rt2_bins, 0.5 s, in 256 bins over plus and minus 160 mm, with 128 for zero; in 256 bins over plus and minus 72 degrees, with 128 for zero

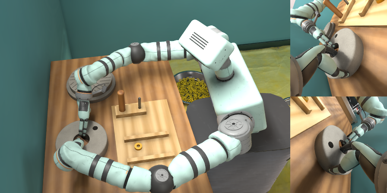R 678 40 41, 17 4 -99, 8 99 5, 63, tips 13 8 105, 17 84 106, 4 83 106. L 694 180 41, 16 -6 -99, 11 99 -4, 61, tips 13 -6 105, 16 -79 105, 4 -81 105. Base. Camera 501 785 1012, -6 -67 -74, -100 9 0

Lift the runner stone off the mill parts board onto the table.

0 128 132 128 128 128 128 102 127 117 131 127 138 127 128 135 129 128 124 127 128 128 128 107 128 140 131 128 117 130 128 121 129 128 128 128
